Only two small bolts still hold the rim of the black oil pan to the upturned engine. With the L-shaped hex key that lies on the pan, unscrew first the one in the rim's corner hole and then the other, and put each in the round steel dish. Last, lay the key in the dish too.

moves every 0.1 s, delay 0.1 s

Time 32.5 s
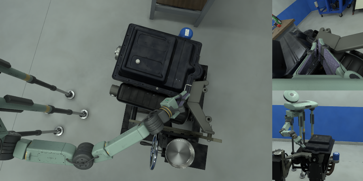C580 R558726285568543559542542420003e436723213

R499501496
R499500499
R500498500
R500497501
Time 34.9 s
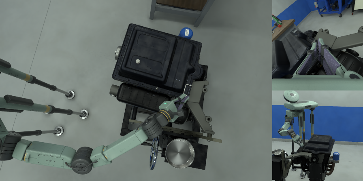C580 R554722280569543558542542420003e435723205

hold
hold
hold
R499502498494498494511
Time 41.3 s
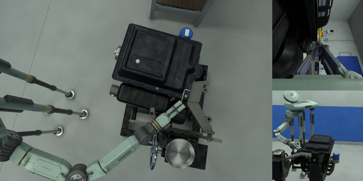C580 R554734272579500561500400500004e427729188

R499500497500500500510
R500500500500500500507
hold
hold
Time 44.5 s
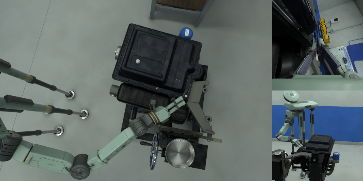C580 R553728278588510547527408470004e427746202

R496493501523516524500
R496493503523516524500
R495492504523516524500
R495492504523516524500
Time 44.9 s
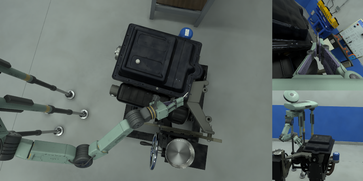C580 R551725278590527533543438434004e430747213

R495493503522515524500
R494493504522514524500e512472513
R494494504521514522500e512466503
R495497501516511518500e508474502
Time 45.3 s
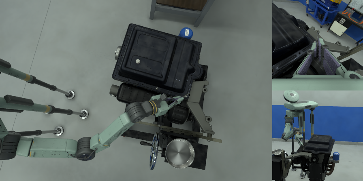C580 R549722280584548526540480410004e434736219

R496501500511507513500e504486504
R496504500507504507500
R497505500503502502500
hold
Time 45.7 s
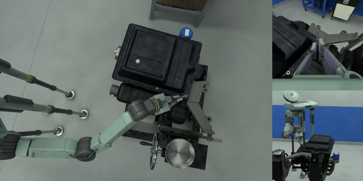C580 R547722280578557526532500405004e435734220

hold
hold
R500500500
R500503500
R500505500
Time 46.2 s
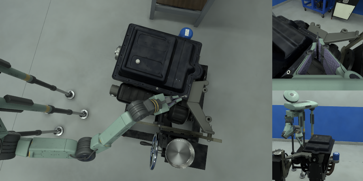C580 R547723280578557526532500405004e435735219

R500504500
R500503500
R500503500
R500503500
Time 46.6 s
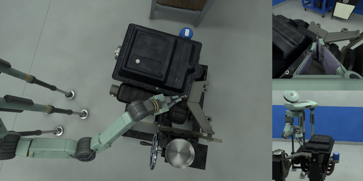C580 R547725280578557526532500405004e435735219

R500502500
R500503500
hold
hold
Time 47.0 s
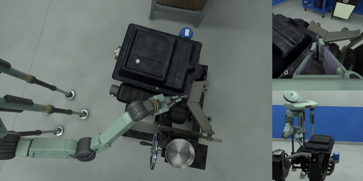C580 R547726280578557526532500405004e435736219

hold
R501500498500497501500
R501499497500494501500
R502500495500492500500
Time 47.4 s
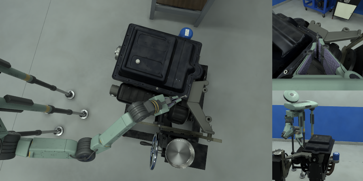C580 R547726279576557530536500407004e435735218

R502500495500491500500
R503500495499491500500
R503500494499490500500
R504500492500488499500
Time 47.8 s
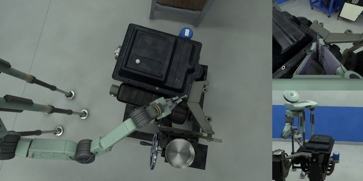C580 R547725279572557538546500411005e435735216

R506500489500486499500
R507500487500486499500
R509500486499486499500
R510500486499487499500
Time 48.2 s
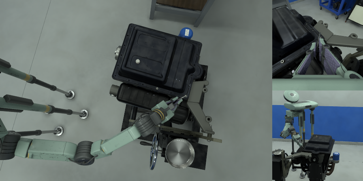C580 R548725277564557551561500421007e435732215

R510500487500487499500
R509501489500486499500
R508500491499486500500
R506500493499489500500
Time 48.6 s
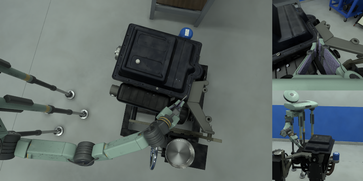C580 R551725273554557562575501434004e437725216

R505500495499491499500
hold
hold
hold
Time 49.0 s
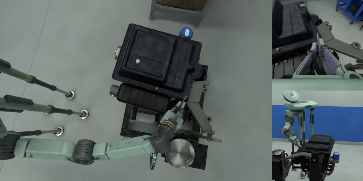C580 R552725273550557565580500439004e438720218

R500500500500500500500
hold
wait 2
R500500500500500500500
hold
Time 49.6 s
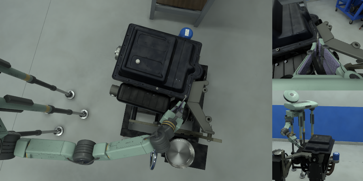C580 R552725273550557565579500439004e437720218

hold
hold
R500500500500500500510
R500500500500499500508
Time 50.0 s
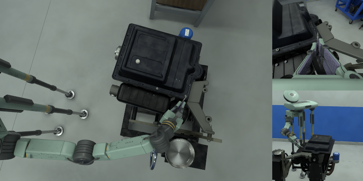C580 R552725273550557565579500439006e437721218

hold
hold
hold
hold
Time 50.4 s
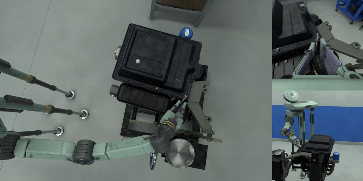C580 R552725273550557565580500439014e438720218

R501500499493500497504
R502500499486501494500
R502500501479502490500
R501500503474503488500
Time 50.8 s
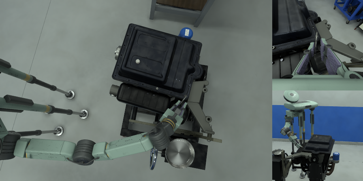C580 R553726272555564553578483440018e438719218

R501500504472505486500
R501500503473506486500
R501501503473508486500e501501507
R501500504474509486500
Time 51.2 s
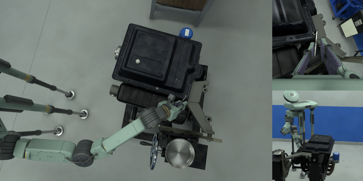C580 R553726274572567520566444449018e438719218

R501500505474510485500e501489507
R501501504475511485500e501480507
R501501503480510487500e501478509
R501501502486508490495
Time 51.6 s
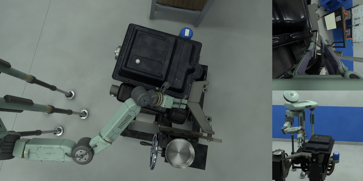C580 R554726276585552487545418465018e438713222

R501501500492504494500e501493507
R500501500
R500500499500500500500
R500500500500500501487
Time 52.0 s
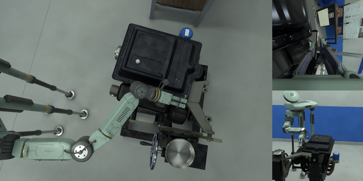C580 R554726276587546480539413470013e438711224

R500500500
hold
hold
R499500500500500500500
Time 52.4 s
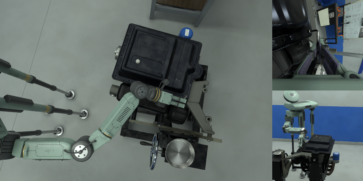C580 R554726276586546480539413470004e438711224

hold
hold
hold
R501500499500496500500
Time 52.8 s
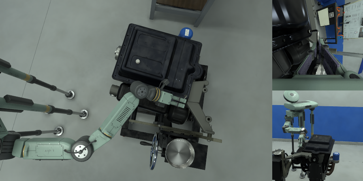C580 R554726276587546480539413469003e438711224

R502500498500491500500e499496481
R504500496500487500500e498491473
R505500496499484501500e497495472
R507501495499481501500
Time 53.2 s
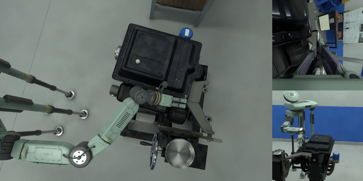C580 R555726275589546494543413475003e438709215

R508501495499479500500
R509501495498479500500
R509501496498479500500
R509502496499480500500
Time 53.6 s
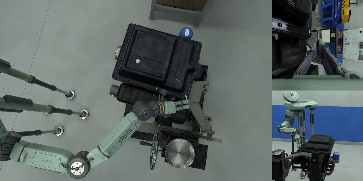C580 R559726273586546521549414490003e436711205

R509502497499480500500
R508501497498482500500
R507501498498486499500
R504501498499491499500
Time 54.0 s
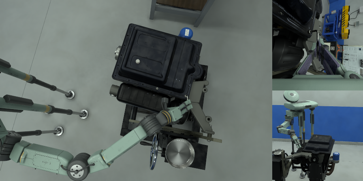C580 R562726273577546543550414503003e436712205

R503501498499495499500
hold
hold
hold
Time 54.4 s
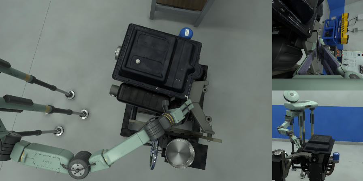C580 R563726273576546547549413505003e436713206

R501501498499500500510
R501501498499500500508
R500500499
hold
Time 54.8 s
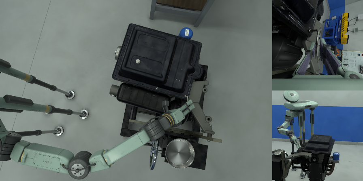C580 R563726272575546547549413506014e436713206

hold
hold
R500500503498505500500
R499499505495510500500
R497499509492515499500
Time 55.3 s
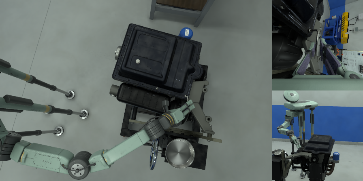C580 R563726273578547542550413506014e436710207

R498500508490519498500
R498500509489521497500
R499499509489521497500
R499500509489521498500
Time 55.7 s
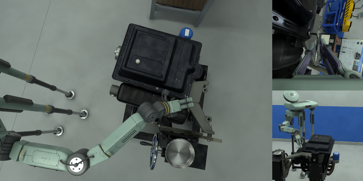C580 R562726276586549513548413505014e437704216

R498500509489520498500
R498499508491517498500
R498500506494513499500
R499501503496508499500
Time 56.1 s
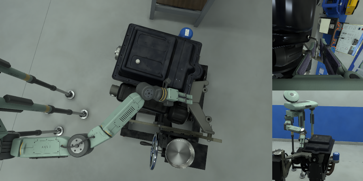C580 R562725280587546483547412504014e438702235

hold
hold
hold
hold
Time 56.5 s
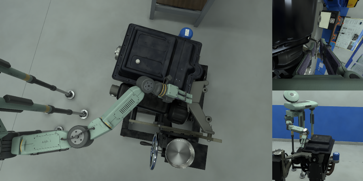C580 R561726280587545478547412505014e438702237

hold
hold
R500501500
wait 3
R499500500500502501500
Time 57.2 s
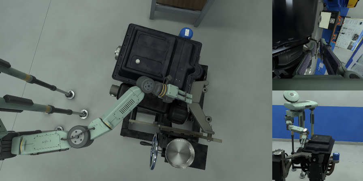C580 R561726280587545478547412505014e438702237

R499499500500504501500
R498499501500505501500
R498499501500504501486
hold
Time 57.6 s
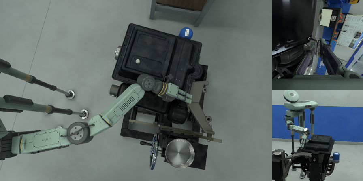C580 R561726280584546473548413502013e437702242

R500500500500501500500
R500500499
hold
hold
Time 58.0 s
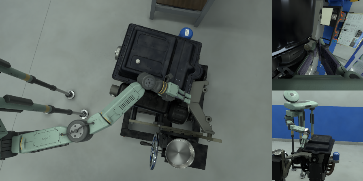C580 R561725281584546472548412501004e437702243

hold
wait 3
R500499499
R500497499
R500495499
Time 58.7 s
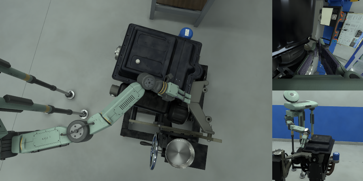C580 R561725281584546472549413501004e437702243

R500492499501500500500
R501490498505500500500
R501488499510500501500
R501487499518500501500
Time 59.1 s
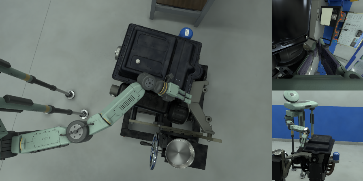C580 R561722280584548475549413496004e437700241

R500487499526500502500
R499488499533499502500
R499489501537499502500
R499490501539500503500
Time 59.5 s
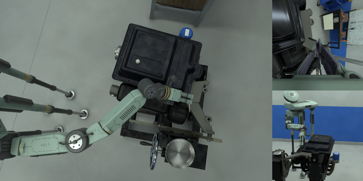C580 R561717280583555496550422462004e438699228

R500491502539500503500
R500494504538499502500e500526471
R500495505538499502500
R501497506536500502500
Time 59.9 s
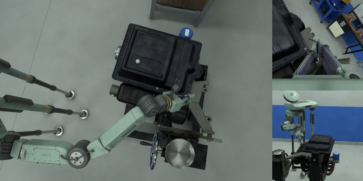C580 R560713281581551528552456427004e438709216

R501498506535500502500
R500502506528500501500
R500505504520500501500
R500506503511500500500
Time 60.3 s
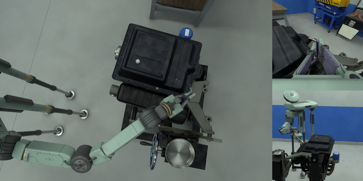C580 R561713283581535548553494415004e436720211

R500506501505500500500
hold
hold
hold
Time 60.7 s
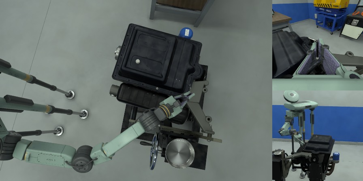C580 R561715284581531550553501415004e436722210

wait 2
R500502501498499501500
R500503501498498502500
R500503501
R500503500
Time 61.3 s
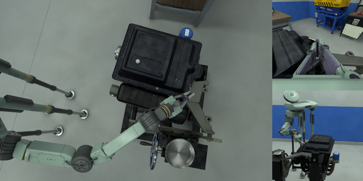C580 R561716284579534551554500416004e436721211

R500503500499500500500
R500503500
R500503500
R500503500
